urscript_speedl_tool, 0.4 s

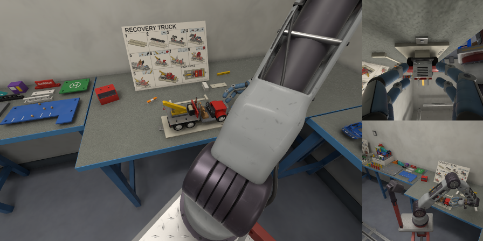R 208 399 468, -84 50 -22, 26 0 -97, 55, tips 18 -36 147, 18 35 147, -18 36 147, -18 -36 147. Base. Camera 1271, 0 73 68, 100 0 0

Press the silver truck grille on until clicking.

speedl(in_tool([-0.009, -0.001, -0.007, 0.00, 0.39, 0.01]), a=5)
rq_move(179)
set_thumb([0.000, 0.026, -0.001])
set_index([0.000, -0.027, 0.000])
set_middle([0.000, -0.025, 0.000])
set_ring([0.000, 0.026, 0.000])
set_base([0.000, 0.000, 0.000])
